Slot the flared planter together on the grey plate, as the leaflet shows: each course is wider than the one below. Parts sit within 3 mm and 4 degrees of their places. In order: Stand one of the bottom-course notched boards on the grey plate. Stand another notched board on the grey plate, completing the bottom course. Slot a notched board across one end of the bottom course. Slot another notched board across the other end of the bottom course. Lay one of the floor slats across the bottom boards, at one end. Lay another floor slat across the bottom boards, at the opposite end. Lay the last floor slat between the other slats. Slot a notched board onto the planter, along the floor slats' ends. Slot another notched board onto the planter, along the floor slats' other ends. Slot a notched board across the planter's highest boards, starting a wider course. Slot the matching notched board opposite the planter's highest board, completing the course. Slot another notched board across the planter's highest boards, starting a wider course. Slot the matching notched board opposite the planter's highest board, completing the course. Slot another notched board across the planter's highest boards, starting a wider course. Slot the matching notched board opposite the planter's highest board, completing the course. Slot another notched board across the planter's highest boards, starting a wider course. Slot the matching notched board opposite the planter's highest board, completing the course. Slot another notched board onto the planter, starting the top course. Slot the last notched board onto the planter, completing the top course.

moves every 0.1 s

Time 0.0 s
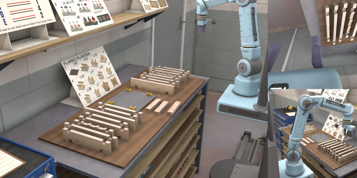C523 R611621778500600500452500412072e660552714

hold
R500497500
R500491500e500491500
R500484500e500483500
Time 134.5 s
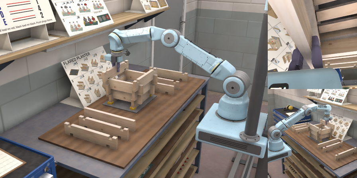C523 R471658684500600499588499452016e545598652

R500509500
R499509499
R499509499
R499506499
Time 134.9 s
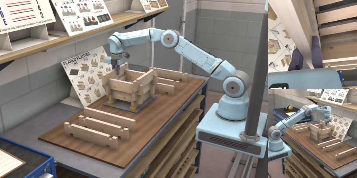C523 R470662684500600500588500452016e545599652

hold
R500501500
hold
R500501500500500500511
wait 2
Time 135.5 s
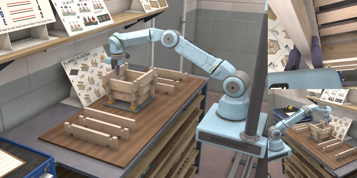C523 R470662684500600500588500452027e545599652

hold
R500500500
R501497499
R502492499
R502482499
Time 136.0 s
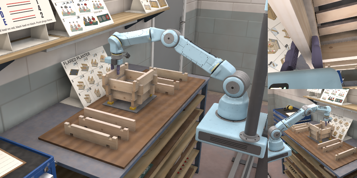C523 R471661683500600500588500452027e546598652

R501471500
R500459499
R500454495
R499464482500506500500
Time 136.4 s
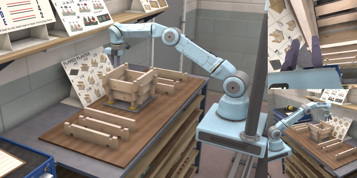C523 R471645682500600500588500452027e546595649

R497478469500512499500
R496496461500515499500
R496508460500517500500
R497515460500519500500
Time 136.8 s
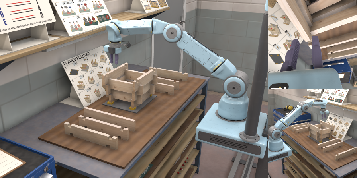C523 R469641667500600500575500434027e547588641

R497517461500519500500
R497518462499518500500
R497518462500518500500
R497518462500519500500
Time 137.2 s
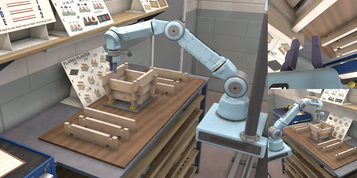C523 R468648651500600500554500416027e547583633

R496519461500519500500
R496517463500518500500
R497517462500518500500
R497518462500518500500e495501483
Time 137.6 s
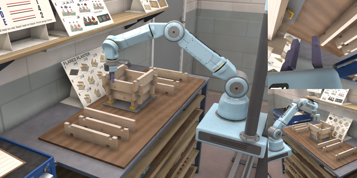C523 R466656634500600500529500404027e545583624

R497518462500518500500
R496518463500519500500
R496519461500519500500
R496518461500518500500
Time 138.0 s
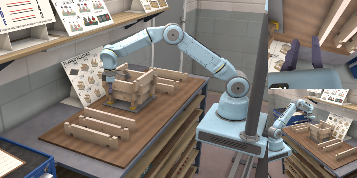C523 R465664617500600500501500400027e542585616

R497517463500518500500
R497518463500518500500
R497519461500519500500
R496519461500519500500
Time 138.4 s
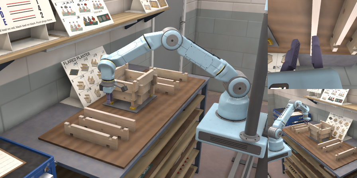C523 R463672601500600500474500404027e539588605

R496517463500518500500
R497514471500514500500
R498510478500510500500
R499505489500505500500
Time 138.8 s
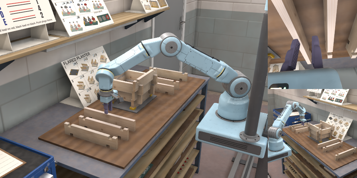C523 R462678588500600500454500411027e536593596

hold
hold
hold
R492503486
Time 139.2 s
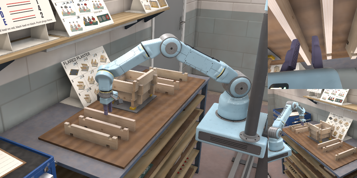C523 R461679586500600500452500412027e536593595

R485507472
R486512471500500500500
R490514482
R495519493
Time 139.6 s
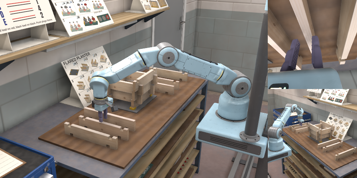C523 R456684576500600500452500412027e532602589

R498524498
R500524501
R501520502
R501514501
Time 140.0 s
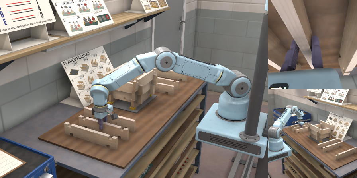C523 R456694577500600500452500412027e530608589

R501507501
hold
hold
R500500501500500500473
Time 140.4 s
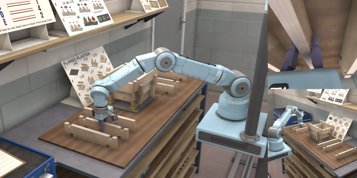C523 R456695577500600500452500412027e530608589

hold
hold
hold
hold
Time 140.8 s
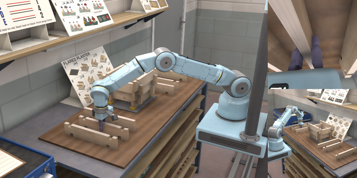C523 R456695577500600500452500412016e530608589

hold
hold
hold
R501488502
R502475505
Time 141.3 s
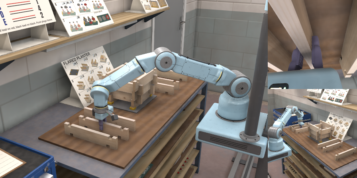C523 R456693577500600500452500412016e530607590

R504464515
R507462523
R509463530
R510465535
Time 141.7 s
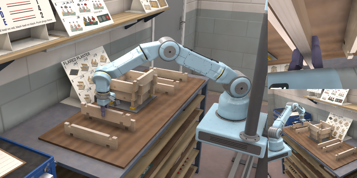C523 R459678586499600500452500412016e535595595

R511469539
R511472540
R511473540
R511474540
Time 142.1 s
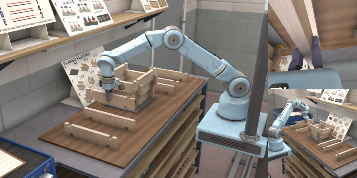C523 R464665603500600500452500412016e541585604

R512473541
R512474540
R511473540
R511473541
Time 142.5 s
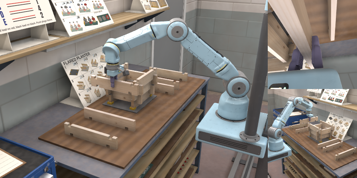C523 R469653621500600500452500412016e547577613

R512473541
R512475541
R512479542
R511486542
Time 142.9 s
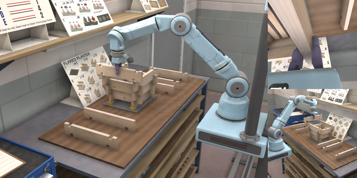C523 R474643639500600500452500412016e552573621

R508500530
R504512516
R502512505
R501504502
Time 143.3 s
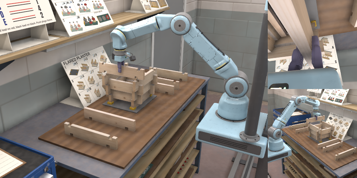C523 R477645648500600500452500412016e553573625

hold
hold
R499503500
R499507499
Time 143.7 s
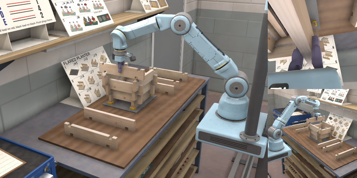C523 R477645648500600500452500412016e553574625

R499511499
R500512500
R500511500
R500509500
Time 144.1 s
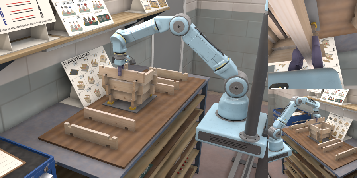C523 R476650648500600500452500412016e552575626

R500509500
R500509500
R500506500
hold
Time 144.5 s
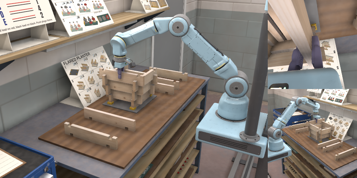C523 R476654648500600500452500412016e551576626

hold
R500501500500500500511
hold
hold
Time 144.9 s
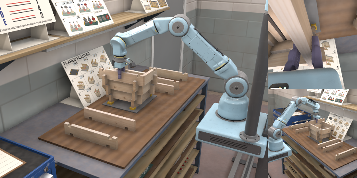C523 R476654648500600500452500412028e551576626

hold
R500499500
R499496499
R499492498
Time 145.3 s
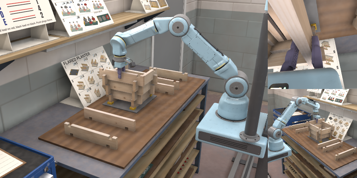C523 R476653647500600500452500412027e551576626

R499483498
R500472500
R503461503
R506455508
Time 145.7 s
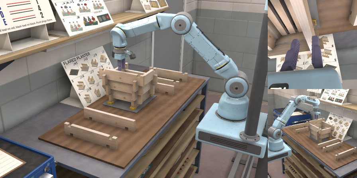C523 R477640648500600500452500412027e554573625

R514462519
R522475530
R527495535
R528510538
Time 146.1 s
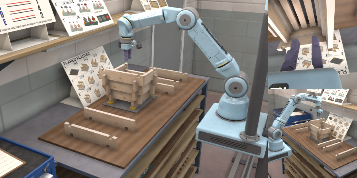C523 R487632661500600500452500412027e561568629

R528520538
R528524537
R527526536
R527526536
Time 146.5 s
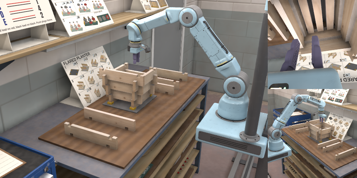C523 R499642677500600500452500412027e566566636

R526526535
R527526535
R527527537
R526527536
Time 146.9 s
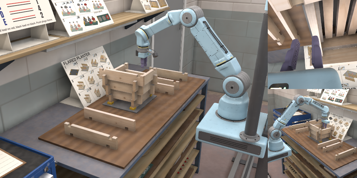C523 R510654693500600500452500412027e569568645

R526526535
R527526535
R526526535
R526527536
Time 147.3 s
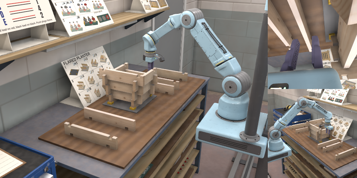C523 R522666708500600500452500412027e571572655

R526527536
R525527534
R519525525
R511520515
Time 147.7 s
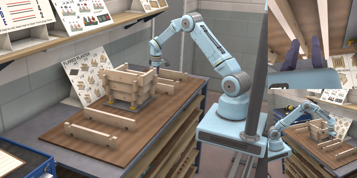C523 R531677720500600499452500412027e573579665

R505511506
hold
hold
hold
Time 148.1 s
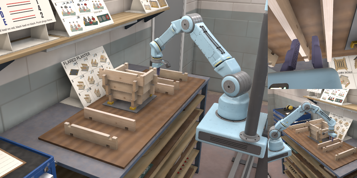C523 R532678721500600500452500412027e573581667

R506504513
R512508524
R513512524
R508513515
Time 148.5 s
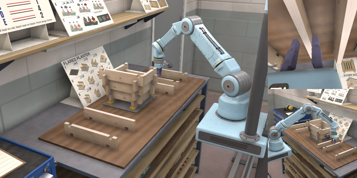C523 R537682729500600500452500412027e575585672

R503518506
R501524502
R500524501
R501520501
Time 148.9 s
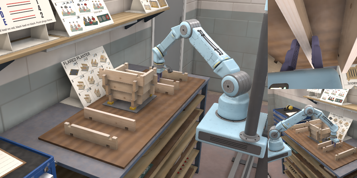C523 R537692730500600500452500412027e574590676

R501514502
R501507501
R501503501
hold
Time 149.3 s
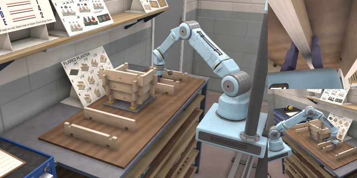C523 R538695731500600500452500412027e573592677

hold
R500499500500500500473
hold
hold
hold
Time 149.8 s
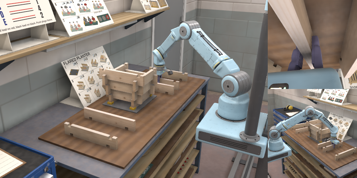C523 R538694731500600500452500412017e573592677

hold
hold
hold
hold
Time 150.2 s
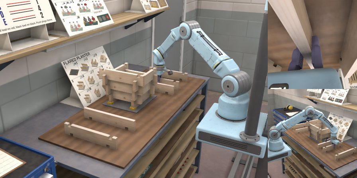C523 R538694731500600500452500412016e573592677

R499487500
R498472498
R494458493
R488453487
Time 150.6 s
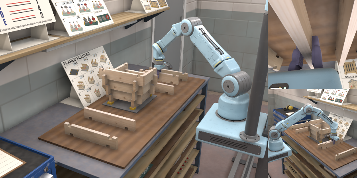C523 R536681729500600500452500412016e575586673

R481453480
R478456476
R475460473
R473462472
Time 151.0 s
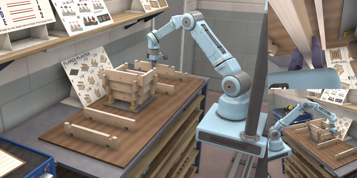C523 R526663718500600500452500412016e573577663

R472462470
R473464471
R472464471
R472465470
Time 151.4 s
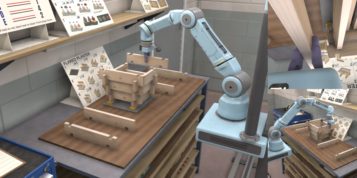C523 R513647706500600500452500412016e571571653

R470472467
R470482468
R478500477
R489514488
